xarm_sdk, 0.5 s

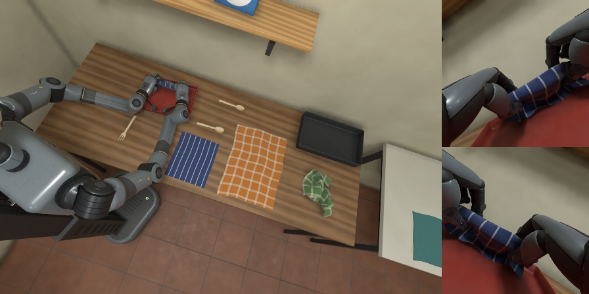R 754 -17 53, 60 45 -66, 61 28 74, 7, tips 17 30 124, 24 54 125, 6 53 124, -13 41 66. L 708 92 53, 75 5 -66, -64 -21 -74, 6, tips 17 -33 123, 24 -55 125, 6 -56 125, -13 -41 65. Base. Camera 194 -523 1146, 34 10 -94, 55 -82 11
right.set_servo_cartesian([754.1, -17.0, 52.8, 131.7, -6.1, 121.9])
right.set_gripper_position(59)
right.move_thumb(16.7, 30.3, 123.9)
right.move_index(24.1, 53.9, 125.0)
right.move_middle(5.6, 53.0, 124.4)
right.move_ring(-13.2, 40.6, 65.5)
left.set_servo_cartesian([708.3, 92.1, 53.2, -132.0, -7.1, -79.8])
left.set_gripper_position(56)
left.move_thumb(16.8, -32.8, 123.4)
left.move_index(24.2, -55.4, 124.7)
left.move_middle(5.6, -55.7, 124.6)
left.move_ring(-13.2, -40.5, 65.1)
base.move(0.0, 0.0, 0.0)

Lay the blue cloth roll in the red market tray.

right.set_servo_cartesian([746.9, -20.0, 56.9, 131.1, -5.7, 121.9])
right.set_gripper_position(24)
right.move_thumb(16.9, 33.0, 123.1)
right.move_index(24.1, 51.4, 124.2)
right.move_middle(5.6, 52.9, 124.4)
right.move_ring(-13.2, 40.6, 65.0)
left.set_servo_cartesian([701.7, 89.5, 57.0, -131.3, -7.0, -79.9])
left.set_gripper_position(39)
left.move_thumb(17.0, -33.5, 123.8)
left.move_index(24.4, -54.7, 125.0)
left.move_middle(5.6, -55.6, 124.7)
left.move_ring(-13.2, -40.5, 64.5)
